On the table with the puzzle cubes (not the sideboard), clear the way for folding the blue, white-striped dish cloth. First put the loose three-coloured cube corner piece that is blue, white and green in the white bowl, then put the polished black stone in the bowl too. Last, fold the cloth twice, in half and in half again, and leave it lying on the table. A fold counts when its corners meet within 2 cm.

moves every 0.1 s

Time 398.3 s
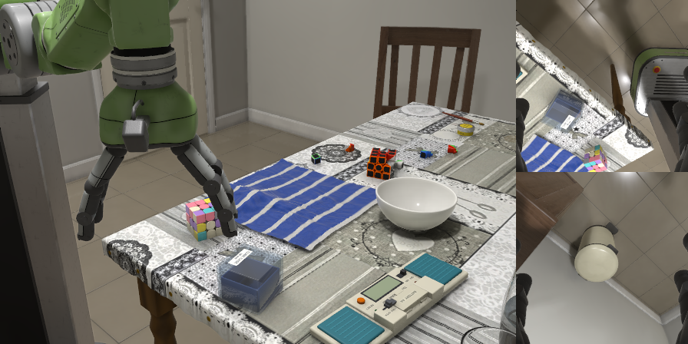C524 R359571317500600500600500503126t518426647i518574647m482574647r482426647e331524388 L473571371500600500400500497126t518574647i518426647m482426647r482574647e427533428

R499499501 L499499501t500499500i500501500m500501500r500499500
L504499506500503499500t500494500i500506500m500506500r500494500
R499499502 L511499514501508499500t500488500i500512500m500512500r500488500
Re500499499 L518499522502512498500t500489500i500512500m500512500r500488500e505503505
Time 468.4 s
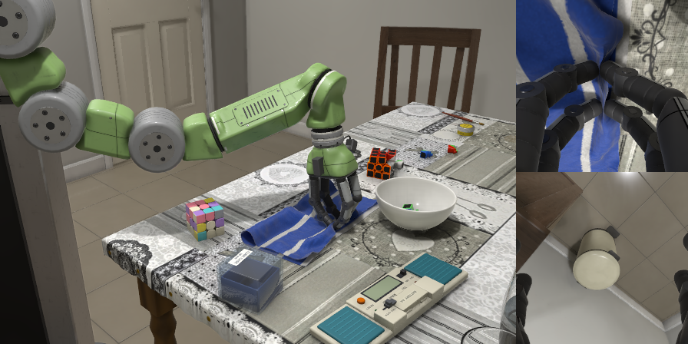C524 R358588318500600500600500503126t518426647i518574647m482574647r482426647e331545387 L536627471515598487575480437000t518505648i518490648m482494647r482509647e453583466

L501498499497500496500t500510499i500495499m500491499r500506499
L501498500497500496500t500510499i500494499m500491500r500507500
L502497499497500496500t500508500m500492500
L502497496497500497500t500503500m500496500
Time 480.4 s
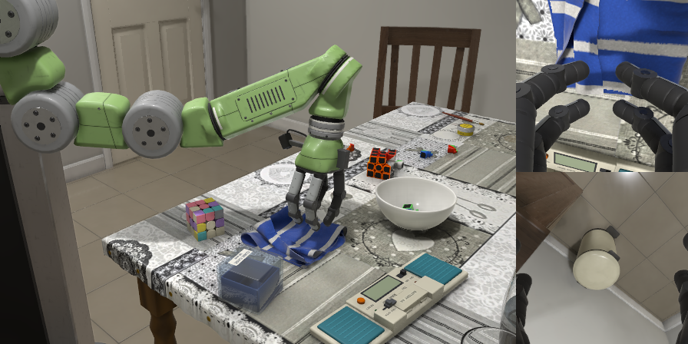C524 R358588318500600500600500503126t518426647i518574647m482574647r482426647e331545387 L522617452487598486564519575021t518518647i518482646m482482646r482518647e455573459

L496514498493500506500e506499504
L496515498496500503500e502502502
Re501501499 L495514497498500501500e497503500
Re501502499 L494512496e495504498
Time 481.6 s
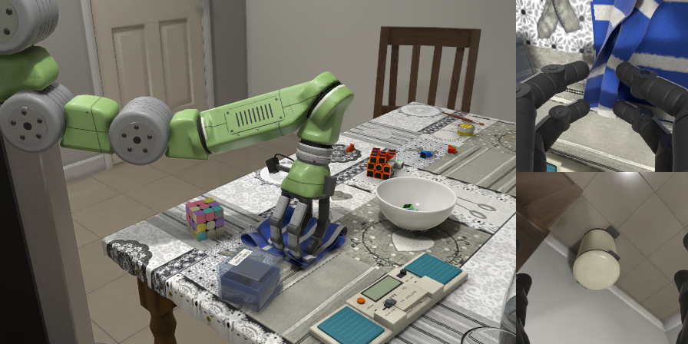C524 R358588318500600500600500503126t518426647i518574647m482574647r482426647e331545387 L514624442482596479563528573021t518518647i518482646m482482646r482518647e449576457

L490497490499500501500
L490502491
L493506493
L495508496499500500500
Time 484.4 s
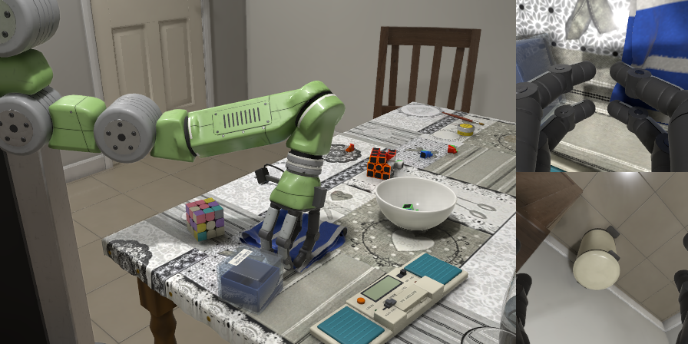C524 R358588318500600500600500503126t518426647i518574647m482574647r482426647e331545387 L509626436481596478562529572011t518514646i518487646m482487646r482513646e445574455

L503499505
L502499505
L502499504
L502499504
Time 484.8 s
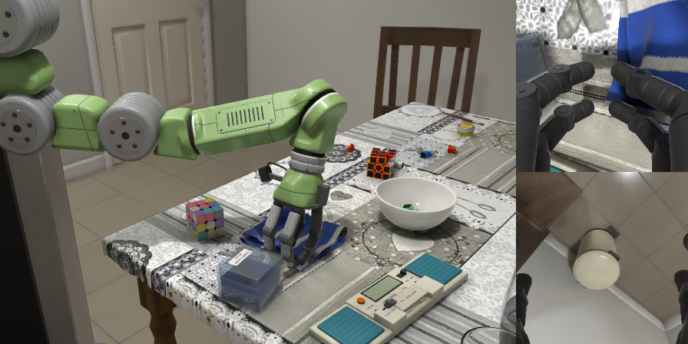C524 R358588318500600500600500503126t518426647i518574647m482574647r482426647e331545387 L511626438481596478562530572013t518514646i518486646m482486647r482514646e446573456

hold
hold
L499499501
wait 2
L500499502
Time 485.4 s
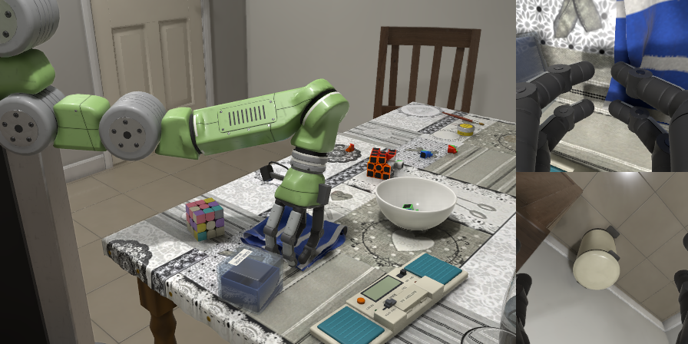C524 R358588318500600500600500503126t518426647i518574647m482574647r482426647e331545387 L511626438481596478562529572013t518514646i518486646m482486647r482514646e446573456

L502498504
L502498505
L502498504
L502499504
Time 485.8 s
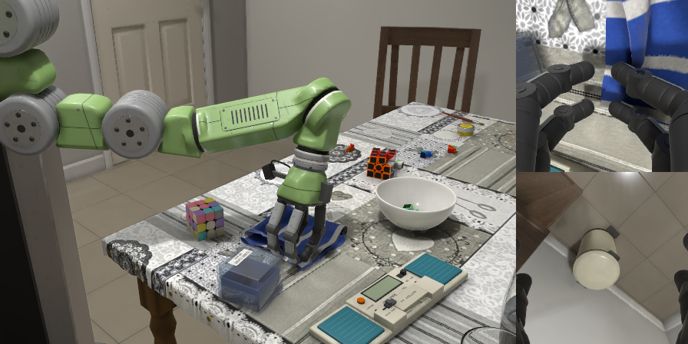C524 R358588318500600500600500503126t518426647i518574647m482574647r482426647e331545387 L512626439481596478562530572013t518514646i518486646m482486647r482514646e447573456

L502499504
L501499503
hold
hold
hold
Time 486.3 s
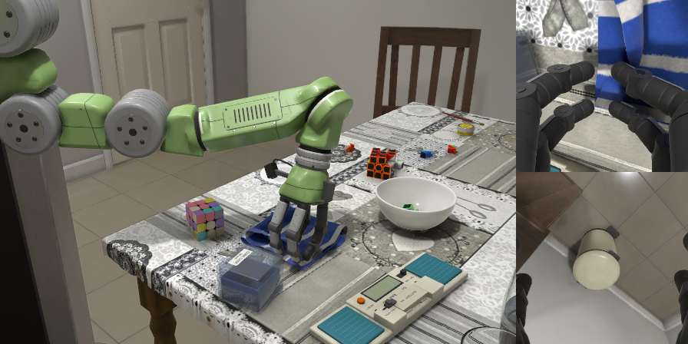C524 R358588318500600500600500503126t518426647i518574647m482574647r482426647e331545387 L513626440481596478562530572013t518514646i518486646m482486647r482514646e448572457

L498490500
L496481502
L493477511
L490478521
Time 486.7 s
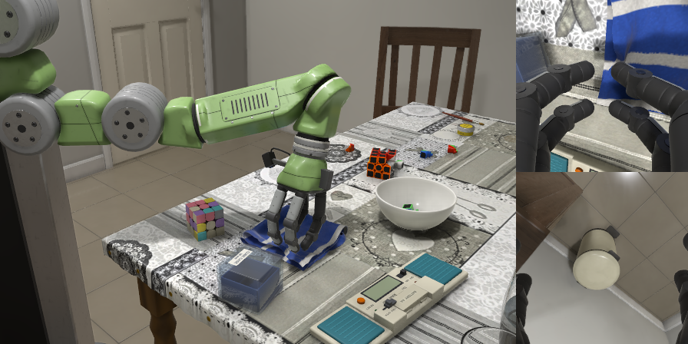C524 R358588318500600500600500503126t518426647i518574647m482574647r482426647e331545387 L512620442481596478562529572013t518514646i518486646m482486647r482514646e447569457

L490482521
L492488516
L496494509
hold
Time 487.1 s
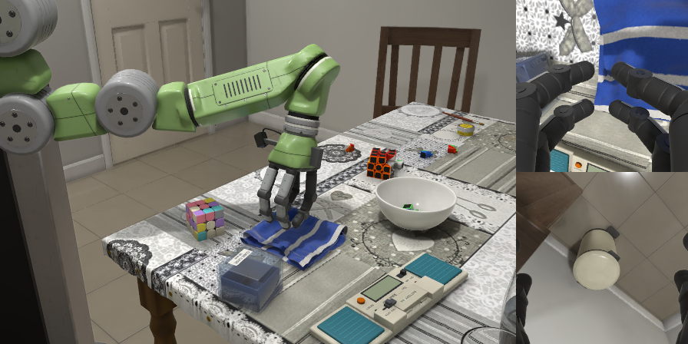C524 R358588318500600500600500503126t518426647i518574647m482574647r482426647e331545387 L509614449481596477562529572013t518514646i518486646m482486647r482514646e444565460

hold
L499499501
L499497502500500499500t500503500i500497500m500497500r500503500
L499490504502500495500t500509500i500491500m500491500r500509500
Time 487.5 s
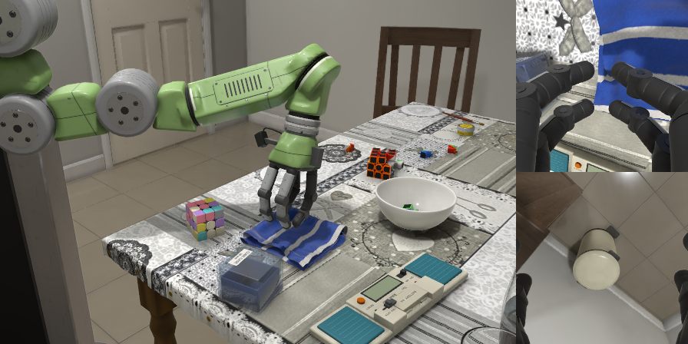C524 R358588318500600500600500503126t518426647i518574647m482574647r482426647e331545387 L509614449481596478562529572014t518515647i518486646m482485647r482515646e444564460

L499483507504499491500t500514500i500486500m500486500r500514500
L500477509506499488500t500517500i500482500m500483500r500517500
L500474510506499486500t500517500i500481500m500481500r500519500
L500473510506499486500t500518500i500481500m500481500r500519500
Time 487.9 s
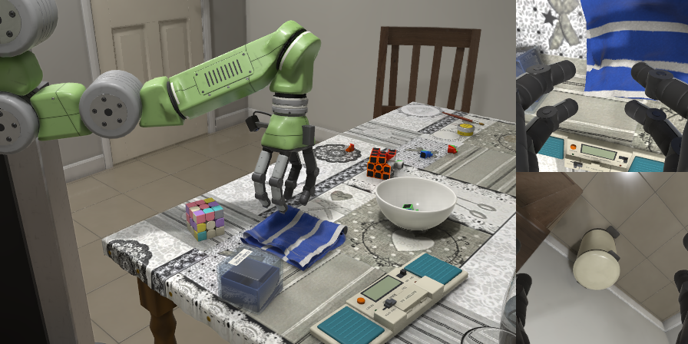C524 R358588318500600500600500503126t518426647i518574647m482574647r482426647e331545387 L510605453498599485565512575050t518533647i518468647m482468647r482532646e437565459

L500472511507499486500t500518500i500481500m500481500r500519500
L500471511508499486500t500518500i500481500m500481500r500519500
L500472511507499486500t500518500i500481500m500481500r500519500
L500476510506499489500t500518500i500481500m500481500r500519500
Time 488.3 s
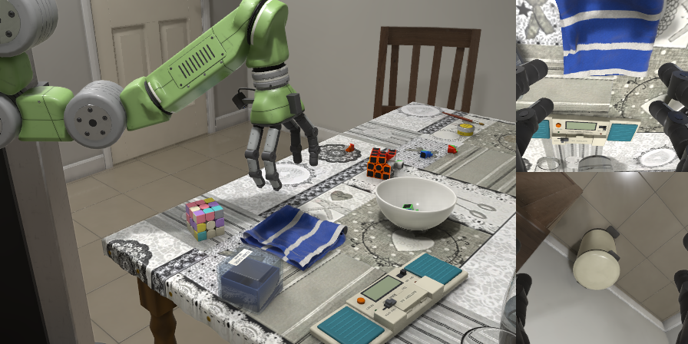C524 R358588318500600500600500503126t518426647i518574647m482574647r482426647e331545387 L511593457520598496564490576095t518556647i518445647m482445647r482555647e431569458

L500481508505499492500t500515501i500481500m500481500r500519500
L500489504503500496500t500512499m500487499
hold
Lt500504499
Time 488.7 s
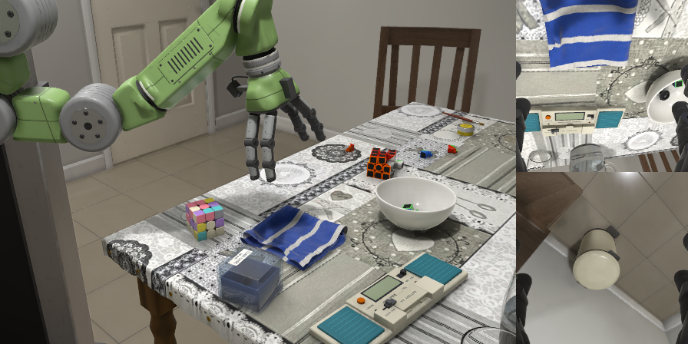C524 R358588318500600500600500503126t518426647i518574647m482574647r482426647e331545387 L511588459527596501563482576126t518573647i518426647m482427647r482574647e430570458

Lt500501500
hold
hold
hold
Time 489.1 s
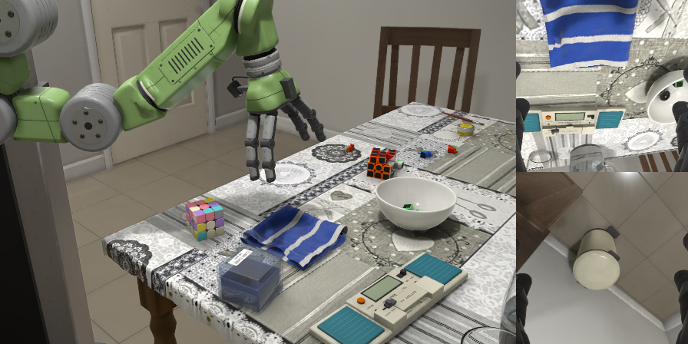C524 R358588318500600500600500503126t518426647i518574647m482574647r482426647e331545387 L511588459527596500563482576126t518574646i518426647m482426646r482574647e430570458

hold
hold
hold
hold
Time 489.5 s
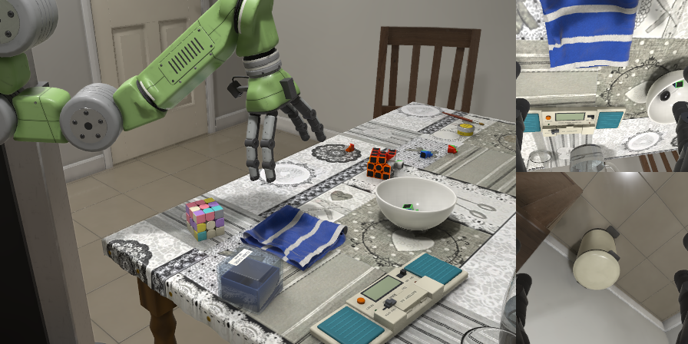C524 R358588318500600500600500503126t518426647i518574647m482574647r482426647e331545387 L511588459527596500563482576126t518574647i518426647m482426646r482574647e430570458

done
